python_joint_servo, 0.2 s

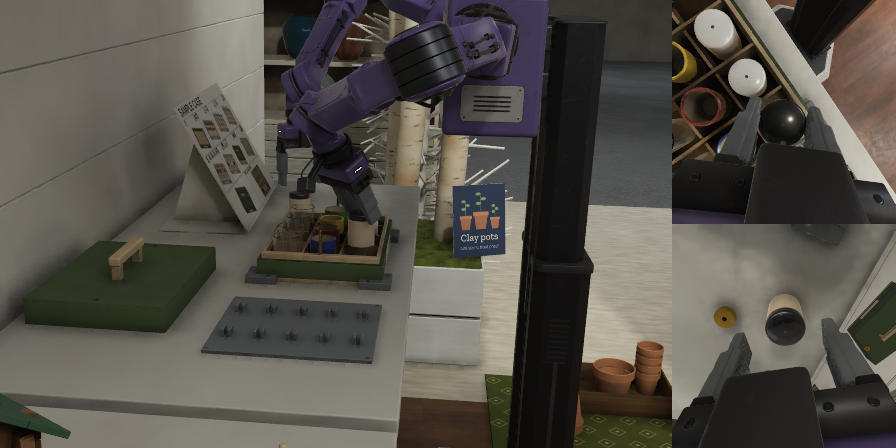R joints 117 35 37 116 -68 -57 -36, 426 -177 88, 1 0 -100, 88 48 0, 74. L joints 98 76 56 135 -54 -77 -65, 264 188 117, -36 -35 -87, -69 72 0, 46. Torso joints 833. Base. Camera 174 1701 533, 9 -96 -28, -100 -10 2
right.servo_j([2.050, 0.619, 0.642, 2.027, -1.188, -0.991, -0.629])
right.gripper.move(0.074)
left.servo_j([1.706, 1.324, 0.982, 2.356, -0.944, -1.349, -1.132])
left.gripper.move(0.046)
torso.move(0.833)
base.move(0.000, 0.000, 0.000)

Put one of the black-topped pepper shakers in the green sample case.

right.servo_j([2.049, 0.618, 0.642, 2.026, -1.188, -0.991, -0.629])
left.servo_j([1.706, 1.324, 0.982, 2.356, -0.943, -1.349, -1.132])
left.gripper.move(0.040)
